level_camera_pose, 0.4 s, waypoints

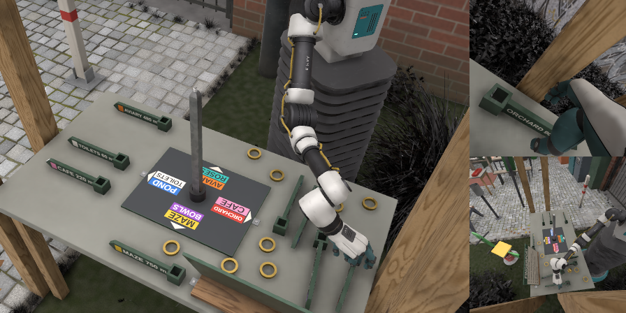R 378 1115 659, 14 99 -7, 88 -16 -44, 71, tips 15 5 125, 24 90 125, 6 92 126, -10 40 66, -21 39 59. Base. Camera 1187, 3 73 68, 100 -4 0
R594779415514599493588484456071t500500500i500500500m500500500r500500500l500500500 B500500500

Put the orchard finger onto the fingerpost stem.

R596789414514599494589485457047t499507500i500489500m500487500
